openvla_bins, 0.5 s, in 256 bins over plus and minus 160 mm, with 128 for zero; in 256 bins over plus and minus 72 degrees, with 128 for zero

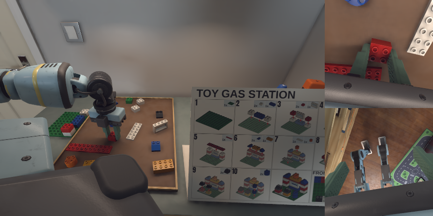R 249 243 83, 0 82 57, 60 45 -66, 110. L -189 104 552, -1 83 56, 98 13 -18, 30. Base. Head 53 34. Camera 425, 0 -82 -57

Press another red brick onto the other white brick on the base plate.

128 128 128 128 128 128 255 80 79 145 128 124 125 0 128 128 128 128 128
